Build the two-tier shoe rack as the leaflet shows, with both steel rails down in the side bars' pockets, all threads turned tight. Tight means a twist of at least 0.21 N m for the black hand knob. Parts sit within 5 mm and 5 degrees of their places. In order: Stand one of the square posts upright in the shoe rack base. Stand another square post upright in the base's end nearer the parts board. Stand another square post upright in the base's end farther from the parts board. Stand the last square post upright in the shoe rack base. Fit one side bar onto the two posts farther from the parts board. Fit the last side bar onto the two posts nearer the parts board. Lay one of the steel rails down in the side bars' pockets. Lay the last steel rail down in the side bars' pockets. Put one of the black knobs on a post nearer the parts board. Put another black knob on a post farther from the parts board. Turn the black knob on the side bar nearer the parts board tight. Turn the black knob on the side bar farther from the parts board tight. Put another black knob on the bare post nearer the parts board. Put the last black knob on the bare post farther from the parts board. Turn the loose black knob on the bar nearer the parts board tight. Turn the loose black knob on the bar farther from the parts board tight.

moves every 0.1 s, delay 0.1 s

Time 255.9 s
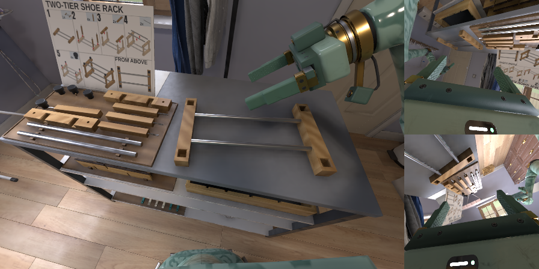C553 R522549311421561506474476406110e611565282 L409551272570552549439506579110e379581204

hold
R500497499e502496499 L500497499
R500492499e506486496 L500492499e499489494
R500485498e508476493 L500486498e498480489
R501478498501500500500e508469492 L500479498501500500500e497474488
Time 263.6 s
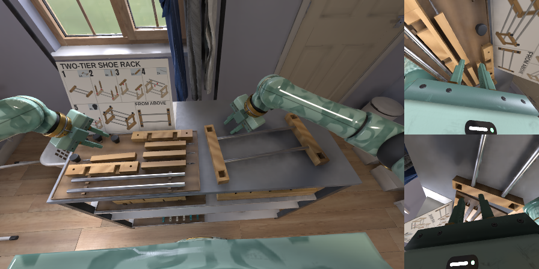C553 R525618343459590515552537423032e603569289 L414618328532591526545461580032e366555249

hold
R481503499497504503500 L499503499497496497500
R463506497493507506500 L500506498494492495500
R449508496490510507500 L500509498491489493500
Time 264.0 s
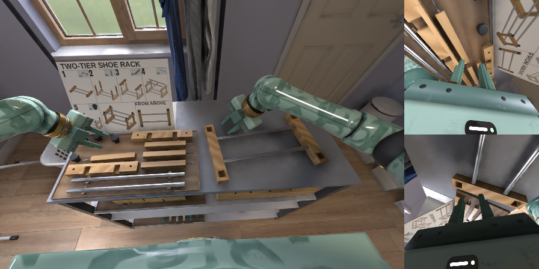C553 R518620343457589513547535419032e599571291 L414619328534591524539463584032e366555249

R442509497489511508500 L500511498489488492500
R439509497488512509500 L500512498488486491500
R440509496488512509500 L500512498487485491500
R440509496487511508500 L500512497486485491500
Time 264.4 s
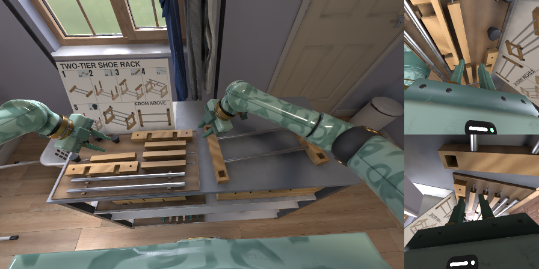C553 R493624341448585506529524407032e581577297 L415624327541590515518476595032e368558252

R439509496487511508500 L500511497486485492500
R438509496487511508500 L500510498487486493500
R442509496487511507500 L500509498489489495500
R451507497489509506500 L500507498491492496500
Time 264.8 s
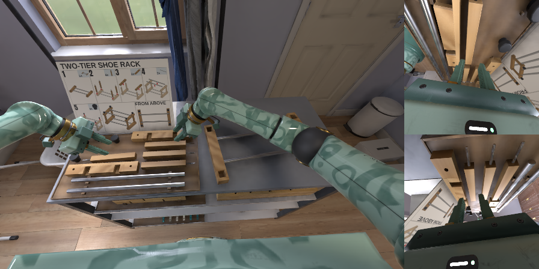C553 R468628340440580498512507401032e560580298 L414629326548588507497494600032e370560254

R463505498492507505500 L501505499494494497500
R480502499496504503500 L501502499497496498500
hold
R500499500
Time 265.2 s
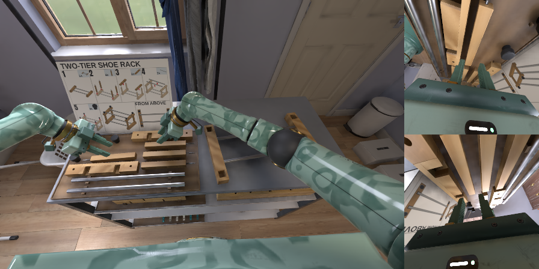C553 R458629339436577496506500400032e550580297 L415630326550586505491500600032e371561255

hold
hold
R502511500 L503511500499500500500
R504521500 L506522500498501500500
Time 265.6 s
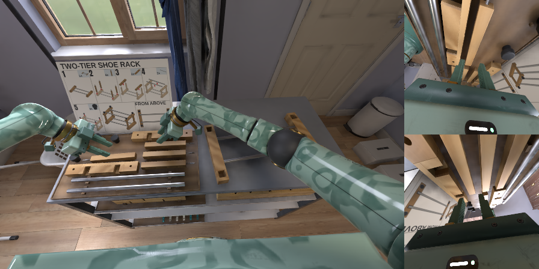C553 R458630339436577496506500400032e550580297 L415632326550586505490500600032e371562256

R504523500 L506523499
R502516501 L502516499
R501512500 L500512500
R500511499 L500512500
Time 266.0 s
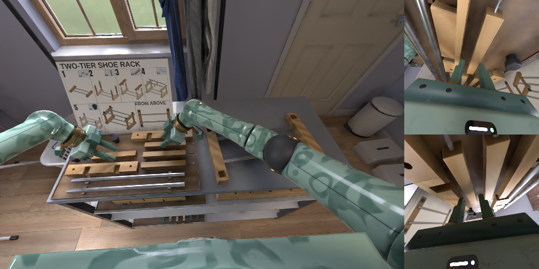C553 R459638339436577496506500400032e548583295 L416640326550586503492502600032e374566258

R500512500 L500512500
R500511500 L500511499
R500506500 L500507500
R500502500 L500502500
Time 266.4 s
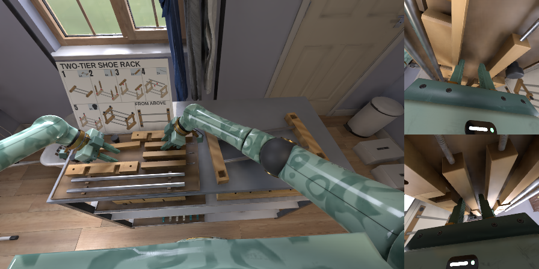C553 R459643339436577496506500400032e546584294 L416644326550586503492502600032e375568258

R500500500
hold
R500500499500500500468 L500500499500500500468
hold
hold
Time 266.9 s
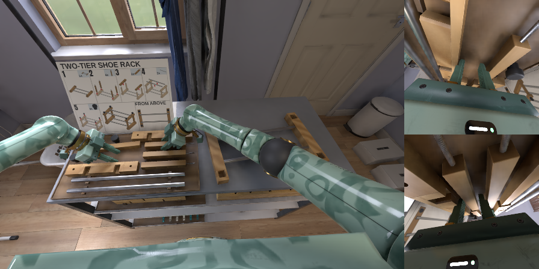C553 R459643339436577496506500400021e546584294 L416644325550586503492502600006e375568258

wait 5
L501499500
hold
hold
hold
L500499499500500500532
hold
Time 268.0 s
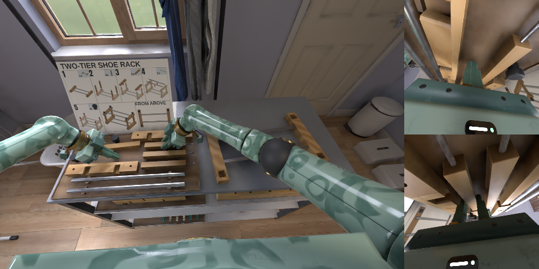C553 R459643339436577496506500400021e546584294 L416644325550586503492502600009e375568258

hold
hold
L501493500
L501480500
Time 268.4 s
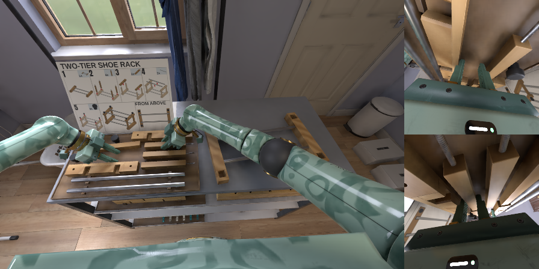C553 R459643339436577496506500400021e546584294 L417643325550586503492502600032e375568258

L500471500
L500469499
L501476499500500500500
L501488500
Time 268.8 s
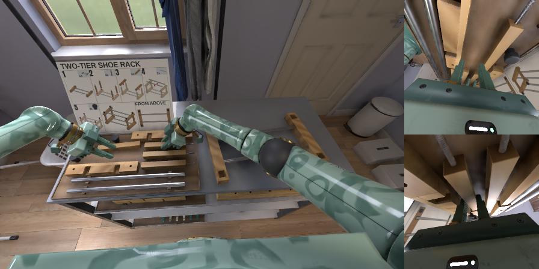C553 R459643339436577496506500400021e546584294 L417632325550587503491501600032e372562256

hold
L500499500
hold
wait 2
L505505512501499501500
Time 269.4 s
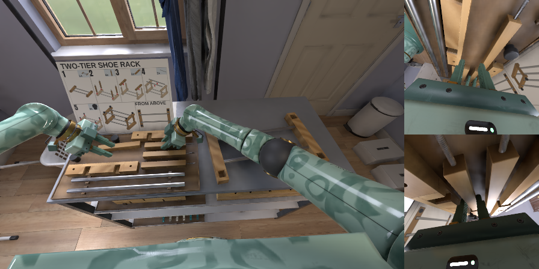C553 R459643339436577496506500400021e546584294 L416631326550587503491501600032e371562256

L509511524501498501503
L512514530500498500500
L510515528500498500500
L507516519
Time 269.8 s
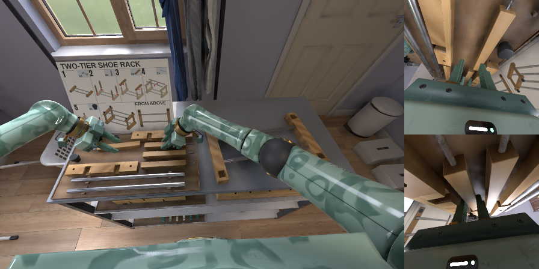C553 R459643339436577496506500400021e546584293 L420636335550587504489501599035e379567266

L503517509
L501517502
L500515500500499500500
L500509500
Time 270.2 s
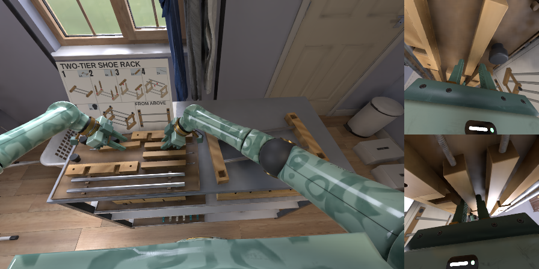C553 R459643339436577496506500400021e546584294 L422643339550587505489501599035e383571268

hold
L500500500
L500500499500500501465
hold
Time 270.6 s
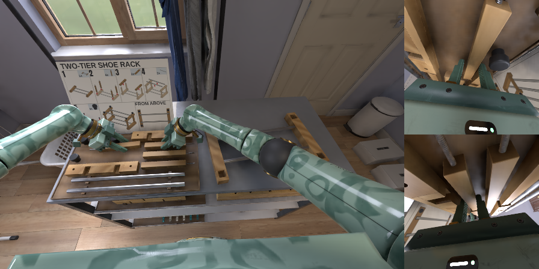C553 R459643339436577496506500400021e546584294 L421645339549587505488501599035e383571268

L500499500
hold
hold
hold
R502482500501499500500 L501484499501500500500
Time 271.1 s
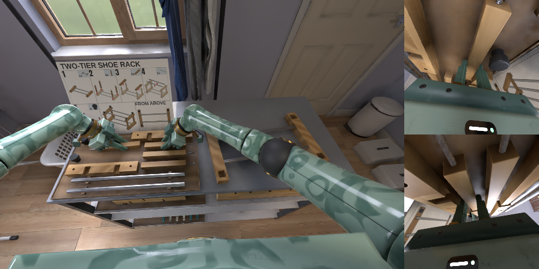C553 R459643339436577496506500400021e546584294 L421645339549587505488501599022e383571268

R507465500503496500500 L502469498502503500500
R528462501514483500500 L506465496509516501500
R549471501525468500500 L513470493517530502500
R564479502531458500500 L517479491523539503500
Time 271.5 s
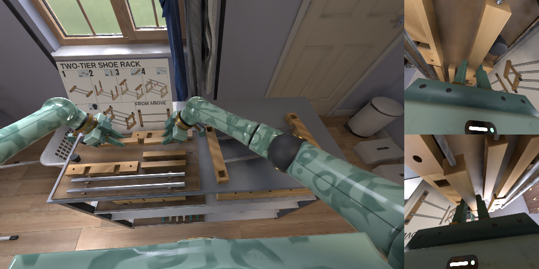C553 R466631340437577497521514403021e561582297 L423634338549587506503492600022e379567266

R567483502533455499500 L518485490524543503500
R568486501533455499500 L518488489525544504500
R567487501532455500500 L518487489525544504500
R566487501531455500500 L518488490525543504500
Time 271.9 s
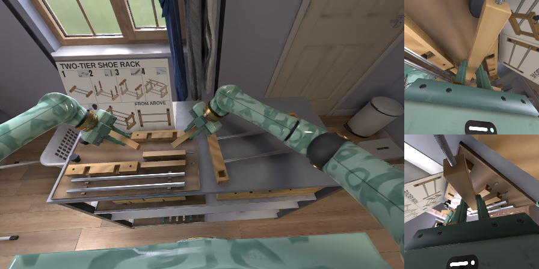C553 R494624341440580495570550449021e583580294 L430627334549587507559461571021e377567263

R564486502530456500500 L518488490525543504500
R563487502529457500500 L517488490525544504500
R562487502528457500500 L517488490525544504500
R562487501528457500500 L518488490525543504500
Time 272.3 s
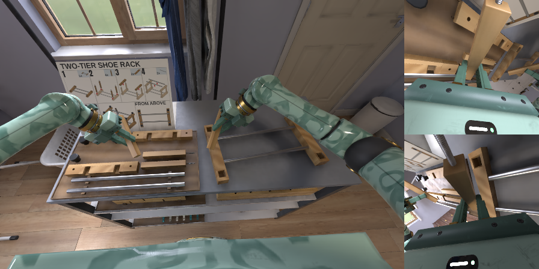C553 R520619341443582494579557523021e599576288 L437622330549587508587451505021e377568261

R561487501527457500500 L518488490525543504500
R561488501527456500500 L518488490525544505500
R561488502526457501500 L518488490525544505500
R562487502526456501500 L518488490525543505500
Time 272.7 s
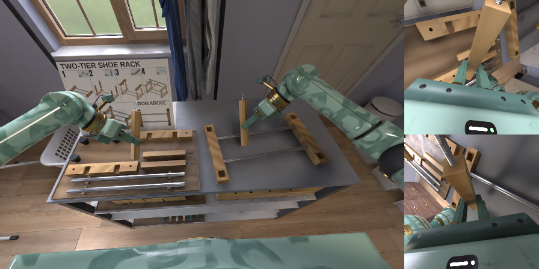C553 R545614342447584492545536582021e610572282 L445617326549587508570466437021e377570261

R559487502524458501500 L517489490524541504500
R551489501521463501500 L514490492521535503500
R540492501516471501500 L511492494516527503500
R523496500509483500500 L506496496508515502500
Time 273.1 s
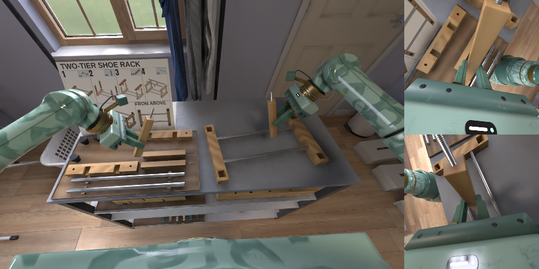C553 R568609343450586491492506600021e615569278 L451613322549586510526496404021e378571261

R509498500
R501499499501499500500
hold
hold
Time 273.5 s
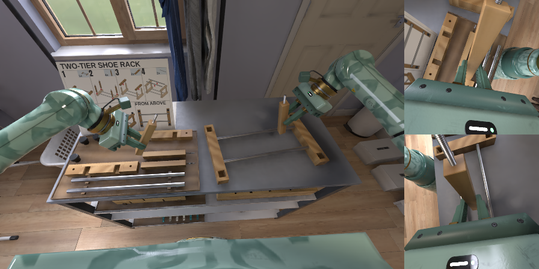C553 R572608343450586491483500598021e616568278 L452613322549587509518500402021e378571261

hold
L500499500501500500500
B501497500
B504488500
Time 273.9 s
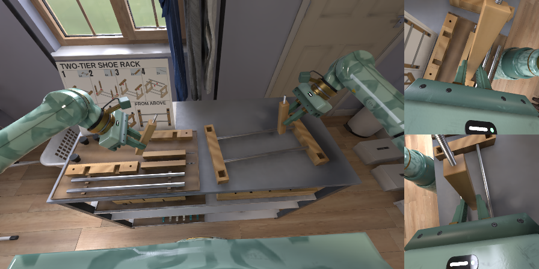C553 R572608343450586491483500598021e616568278 L453613322549586510518501402021e378571261

B509474500
R503501501 B514461501
B518452501
B520445501
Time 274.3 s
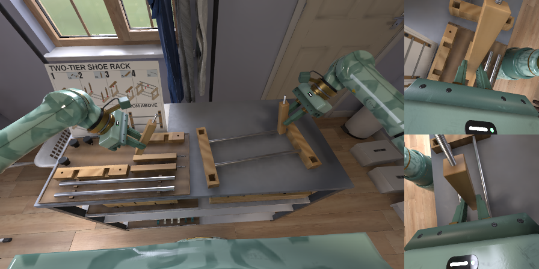C553 R572608343450586491483500599021e616568278 L452613322549586510518501402021e378571261

B521442501
B521442501
B519446501
B517452501
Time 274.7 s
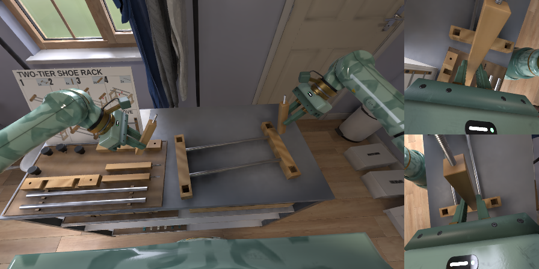C553 R571608343450586491483500598021e615568278 L452613322549587510518501402021e378571261

B513463501
B509475501
B504489500
hold
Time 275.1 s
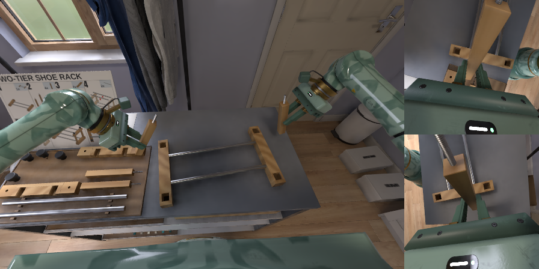C553 R571609343450586491483500598021e615568277 L452613322549587510518501402021e377571261

hold
hold
hold
R500503500500500503500 L502502501501500492500
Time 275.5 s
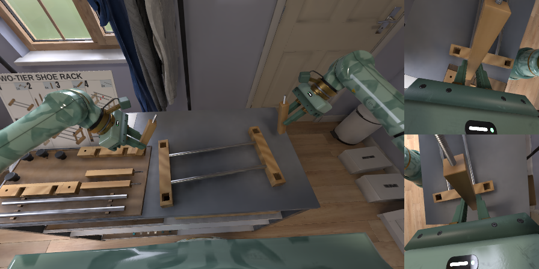C553 R571608343450586491483500598021e615568278 L452613322549587510518501402021e378571261

R499506499499500505500 L503505501502500484500
R498507499499500506500 L503506500503500482500
R499505500499500505500 L503505500503500485500
R500504500 L502503500502500491500
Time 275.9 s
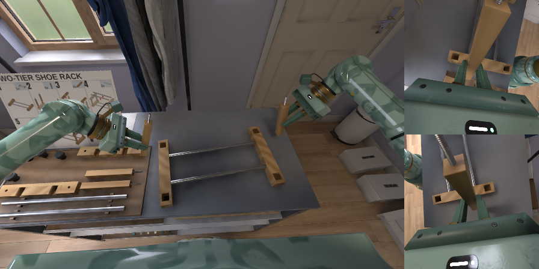C553 R571611343444582490483500598021e615570277 L454615322567573512518500402021e377575254

L501501500501500496500
hold
hold
R500499499
hold
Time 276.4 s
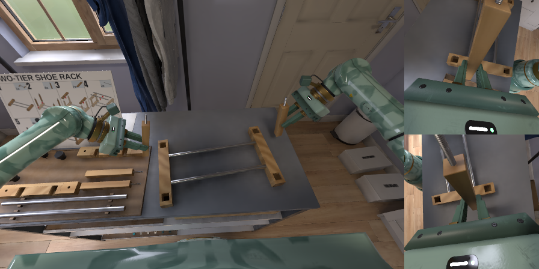C553 R571611343444582490483500598021e614571277 L454615322570571512518500402021e377576253

hold
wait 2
R488505512499500508500 L507505515501500493500
R476510524497500515500 L514510529502501485500
R470514530497500518500 L518515537503501482500
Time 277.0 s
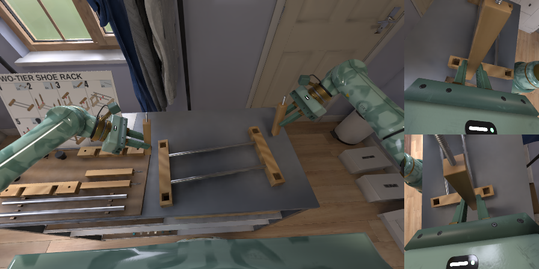C553 R566614348435575488482501598021e608573283 L457617328577563512517499401021e382581257

R472513528497500516500 L516515535503500483500
R481512517499500511500 L511514521503500489500
R492512506 L504513508
R498512500 L500512501
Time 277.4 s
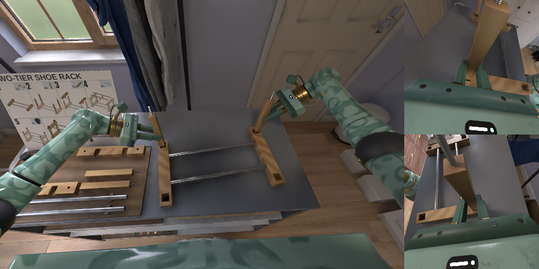C553 R559619355424564486482500598021e596574291 L462623337586549513516500401021e392588261

R500511499 L500510500500499500500
R499507500 L500507500
R500503500
hold
